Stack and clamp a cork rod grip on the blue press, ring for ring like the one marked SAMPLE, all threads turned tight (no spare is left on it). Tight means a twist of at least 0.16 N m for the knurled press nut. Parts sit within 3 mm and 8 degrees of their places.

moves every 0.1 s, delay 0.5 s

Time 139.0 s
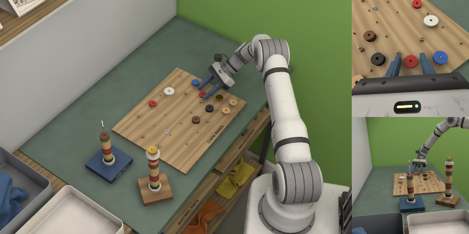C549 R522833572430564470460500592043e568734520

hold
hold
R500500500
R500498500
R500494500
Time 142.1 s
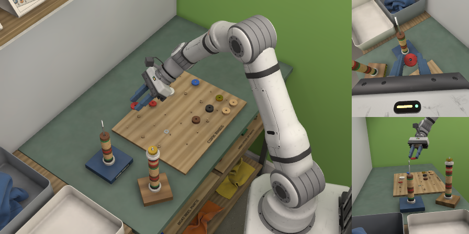C549 R460780509430565470460500592030e541679473

R477502487
R484503493
R492502496
R497501498
hold
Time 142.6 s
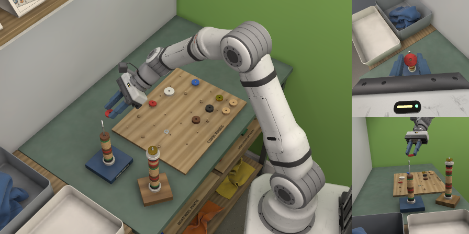C549 R442772494430565470460500592030e536675461

hold
hold
R501502501503500500500
R503504501505500500500
R502505501505500500500
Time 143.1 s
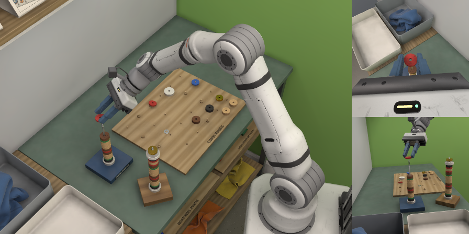C549 R436773491430565470460500592030e532676460

R501504500
R500504501
R500505500
R500505500
R500505500
hold
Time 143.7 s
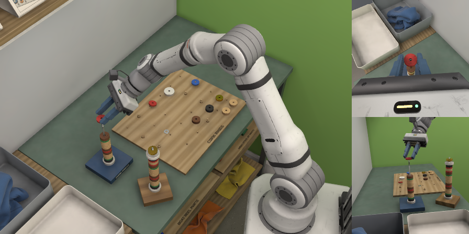C549 R436774491430566473460495592030e532676460

hold
hold
R500504500
R500509500
R500519500
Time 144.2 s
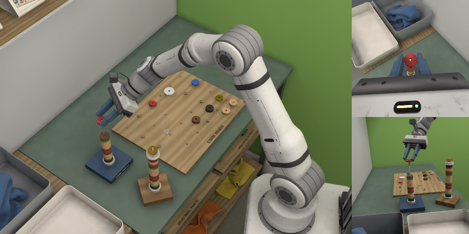C549 R436777491430566473460495592030e531677460

R500526500
R500532500
R500530500
R500523500
R500515500500500500513
R500507500
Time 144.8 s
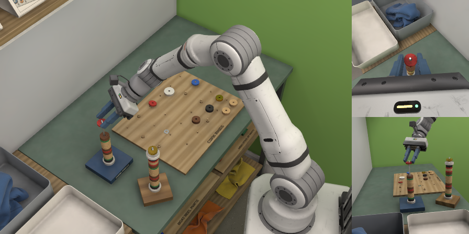C549 R436780491430566473460495592030e529678462

R500504500
hold
hold
hold
hold
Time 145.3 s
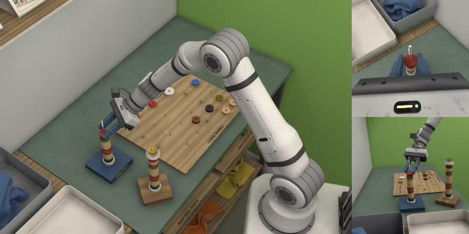C549 R436793491430566473460495592030e524684466

hold
R504499502
R509499504
R516498507
R523499511
R533502516
R540505520
R544510524
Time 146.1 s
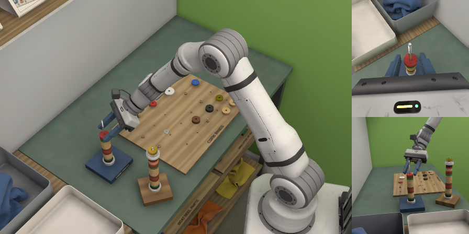C549 R437794491430566473460495592043e524685467

R546513526
R547517527499500499500
R547516528
R547516527
R548516527499500500500
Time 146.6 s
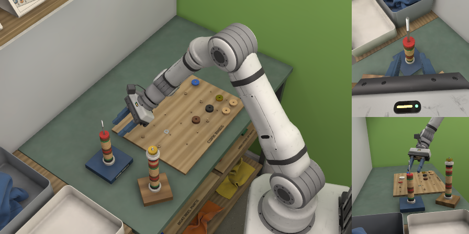C549 R450794497430566473460495592043e530683470

R547516527
R547517528
R547517527
R547516527499500499500
R547516527
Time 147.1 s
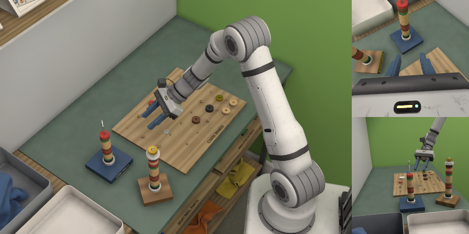C549 R473802510430566473460496592043e540685482

R547516527
R547517527499500500500
R547516528
R547516528
R547516527
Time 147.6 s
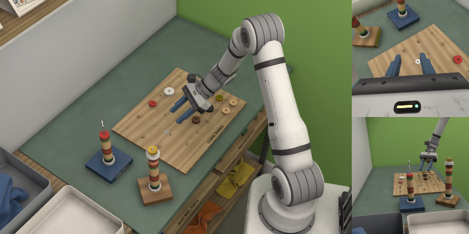C549 R497810524430565472460497592043e553692494

R545515525499500500500
R541514523
R534512520
R526509515
R518506510
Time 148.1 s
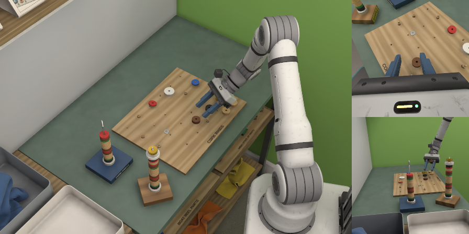C549 R521818537430565471460499592043e567701504

R511504506
R505502503
hold
hold
hold
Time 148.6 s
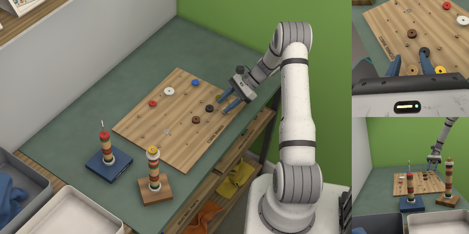C549 R540824548429564470460500592043e579711511

R500503500
R500508500
R500513500
R500515501
R500514500
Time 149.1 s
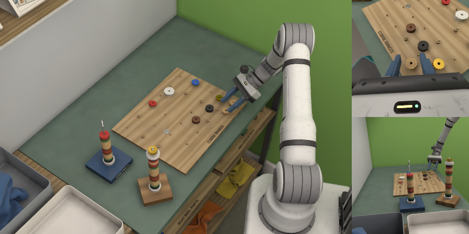C549 R543825549429564470460500592043e581713512

R500511500
hold
hold
hold
R500500500500500500460
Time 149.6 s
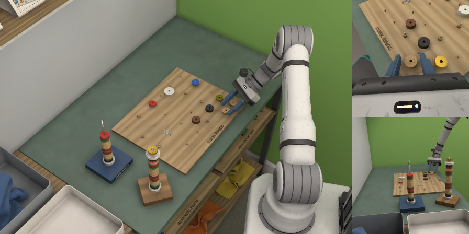C549 R543830549429564470460500592043e581716513

R500500500500500500460
R500500500500500500460
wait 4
R500500500500500500467
hold
hold
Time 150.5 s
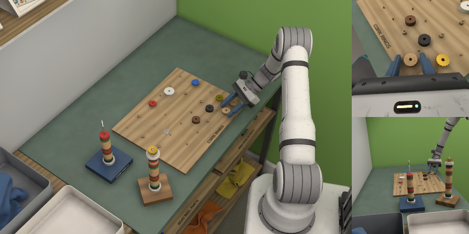C549 R543833549429564470460500592043e581718514

R500498500
R500494500
R498486499
R496478498
R489473494
R477471487
R465472480
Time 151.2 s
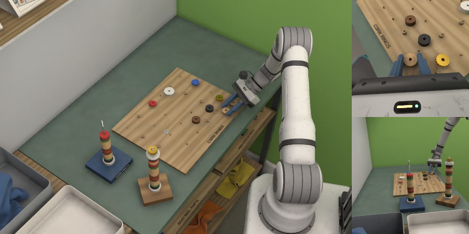C549 R543832549429564470460500592030e581718514

R458473475
R455474474
R455474474
R455474474
R455474474
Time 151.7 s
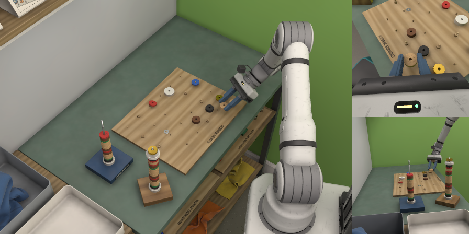C549 R538822547429564470461499592030e578709510

R455474474
R455474473
R455474473
R455474474
R454474474
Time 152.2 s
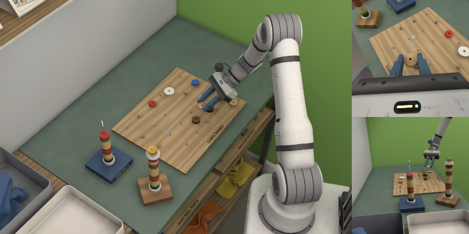C549 R516809535430565470460500592030e565695499

R455474474
R455473474499500501500
R455473474
R454474474
R455474474
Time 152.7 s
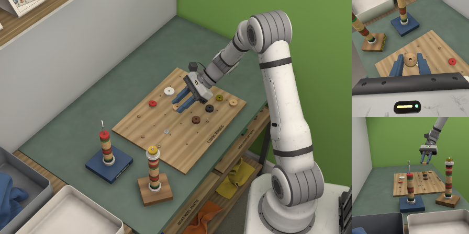C549 R494796522430565470460500592030e553684486

R455474474
R455474474
R455477474
R456483475
R460491479
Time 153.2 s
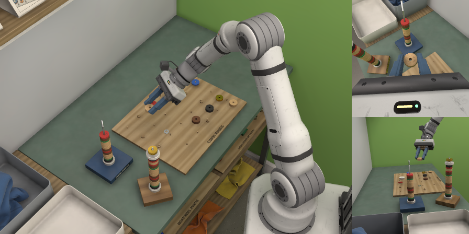C549 R471783509430564470460500592030e545677472

R466499484
R475503489
R484503492
R491501496
hold
